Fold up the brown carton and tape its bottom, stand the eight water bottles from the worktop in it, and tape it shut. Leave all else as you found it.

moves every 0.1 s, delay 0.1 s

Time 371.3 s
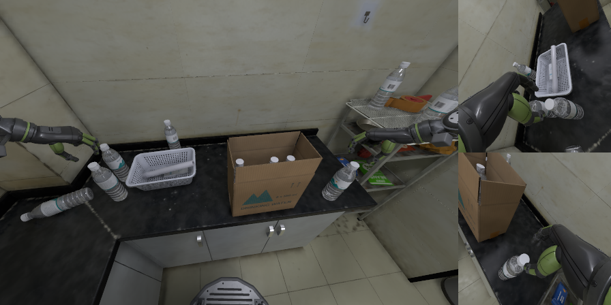C543 R616597355486599500436491576047t515516625i524578625m506578625r490540566l479540559e627564267 L364597344495599514424505435047t515484624i524423626m507422626r490460566l479461560e369564255 E498543

E459491
hold
hold
hold
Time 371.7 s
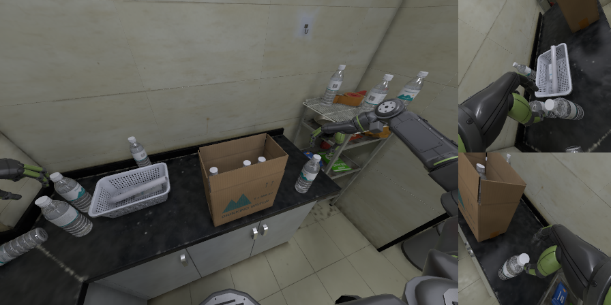C540 R593598372486599498424491564047t515516625i524578625m506578625r490540566l479540559e619565287 L347598319493599513436505423047t515484624i524423626m507422626r490460566l479461560e367564232 E488541

hold
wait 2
L501499496
L503499494
L503499493
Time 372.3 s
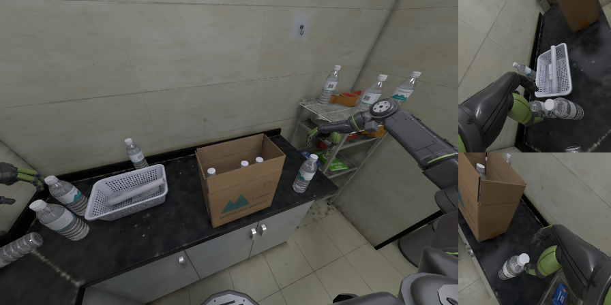C540 R593598373486599498423491564047t515516625i524578625m506578625r490540566l479540559e619565288 L347598318492599513436505423047t515484624i524423626m507422626r490460566l479461560e366564230 E488541

L502500493
L502499495
hold
L500499499
